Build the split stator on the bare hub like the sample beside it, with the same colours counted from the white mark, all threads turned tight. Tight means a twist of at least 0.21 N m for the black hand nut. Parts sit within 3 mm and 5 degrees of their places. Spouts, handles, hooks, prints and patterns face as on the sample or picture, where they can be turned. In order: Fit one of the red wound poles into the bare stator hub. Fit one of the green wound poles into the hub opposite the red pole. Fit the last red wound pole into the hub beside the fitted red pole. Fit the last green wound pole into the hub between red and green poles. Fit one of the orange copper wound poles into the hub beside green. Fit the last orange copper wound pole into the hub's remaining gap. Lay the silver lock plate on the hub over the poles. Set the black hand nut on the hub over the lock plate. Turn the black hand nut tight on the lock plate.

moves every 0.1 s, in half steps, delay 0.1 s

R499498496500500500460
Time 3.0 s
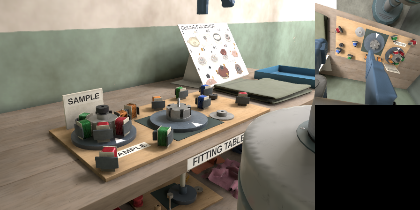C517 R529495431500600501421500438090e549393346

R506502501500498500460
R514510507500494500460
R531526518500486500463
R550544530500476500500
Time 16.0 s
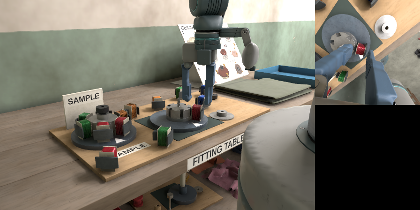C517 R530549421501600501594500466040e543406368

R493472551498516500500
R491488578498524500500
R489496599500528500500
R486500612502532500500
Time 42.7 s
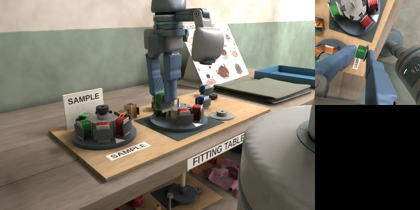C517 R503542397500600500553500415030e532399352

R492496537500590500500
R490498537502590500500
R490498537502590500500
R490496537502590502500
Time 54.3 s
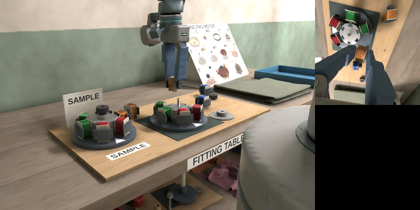C517 R508542445500600500456500590030e534415376

R505526495500548500500
R503534495500534500500
R501528496500520500500
R501516496
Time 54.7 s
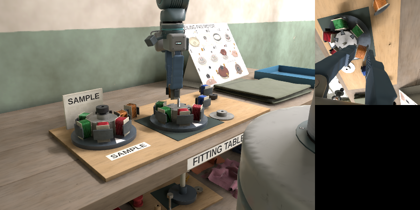C517 R509549444500600500482500598030e533418379

R501506496
hold
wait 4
R500496498500502500500
hold
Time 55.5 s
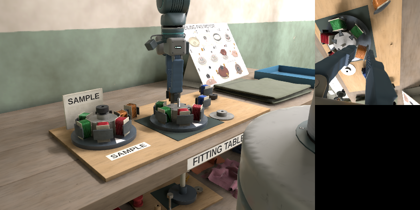C517 R509550444500600500482500598030e533419380

hold
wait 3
R499498496
R499500496502500500500
R499504496504500501500
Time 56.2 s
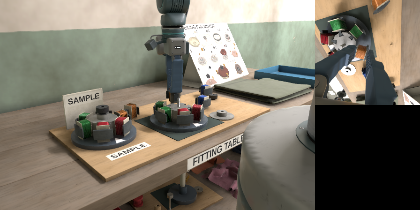C517 R509550444500600500483500599030e533419380

R501506496
R502506498
R500508498
R500508498
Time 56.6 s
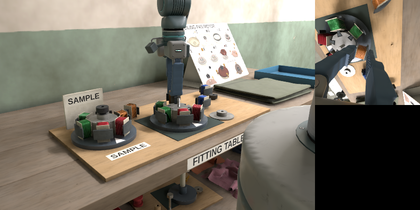C517 R509553444499600502483498599030e533420380

R499506496
R499506496
R500506498
R500508498
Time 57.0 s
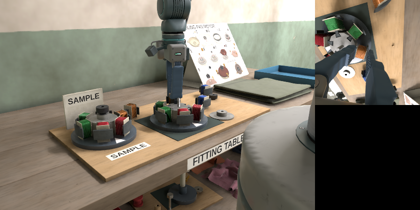C517 R509555444499600502483498598030e532421381

R500508498
R499506496
R499506496
R500504498
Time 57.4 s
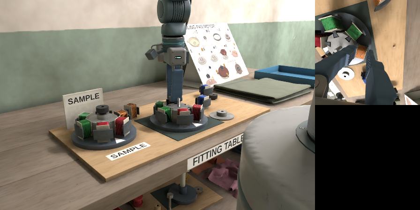C517 R509557444499600502483498598030e532422382

hold
R500496498
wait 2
R500496498500500500510
R500494498500500500509
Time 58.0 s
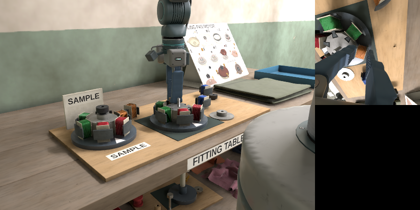C517 R509557444499600502483498598030e532422382

hold
R500496498
hold
hold
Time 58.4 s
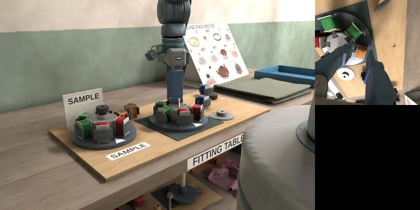C517 R509557444499600502483498598040e532422382

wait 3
R500486500
R498474500
R498458498500502500500
R493450497500506500500
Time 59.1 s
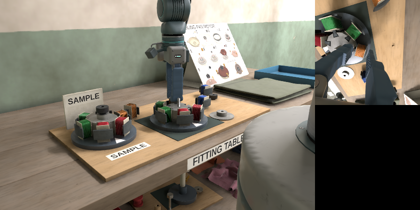C517 R509554445499600501483498599040e533420380

R476456495500518500500
R456470493500532498500
R432486488500548498500
R415496486500562500500
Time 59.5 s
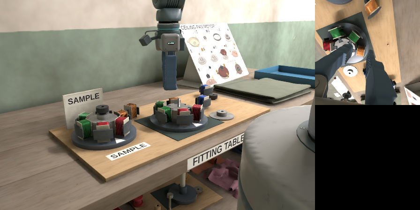C517 R503546444500600501500499600040e529418377

R411510485500564500500
R417524488500560500500
R436534490498548500500
R455536492498534500500
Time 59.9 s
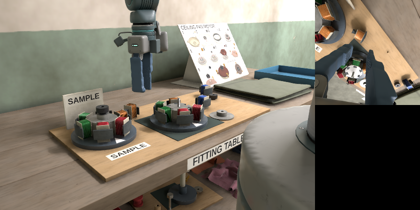C517 R485550441501600501543499590040e519424378

R476526495500520502500
R489516496500508502500
hold
R500500498
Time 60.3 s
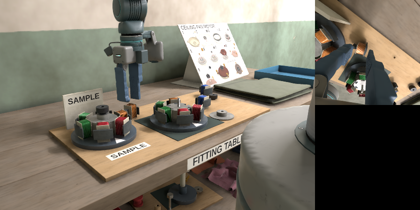C517 R480555440500600500554500584040e516427379

hold
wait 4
R502502498
R502506498
R500512500
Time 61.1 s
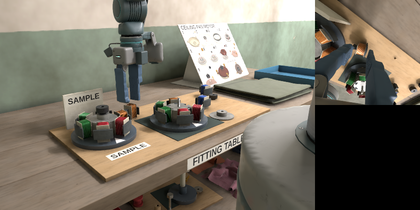C517 R480556440500600500554500584040e516428380

R500514500
R502516498
R501514496
R502508498
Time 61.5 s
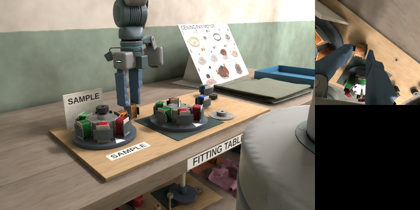C517 R480560441500600500554500584040e516430381

R500504498
R499500496
hold
R499498496
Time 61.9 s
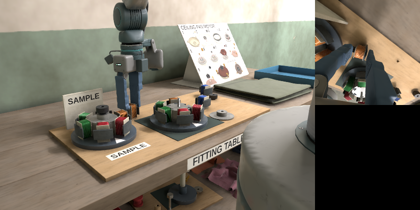C517 R480561440500600500554500584040e515430381

R500498498500500500481
hold
hold
hold
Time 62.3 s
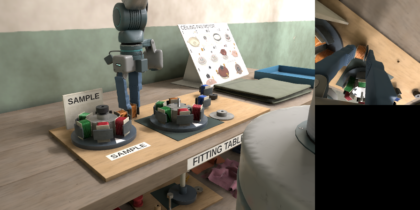C517 R480561440500600499554500584031e515430381

hold
hold
R502486498
R502472498
R507448496500502500500
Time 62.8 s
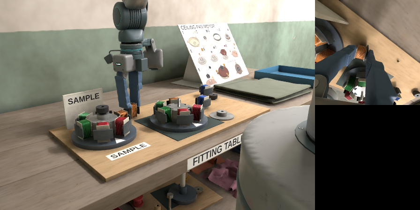C517 R480559440500600500554500584030e516429380

R520430496500504500500
R542418497500508500500
R566418494500512500500
R593434494500516500500
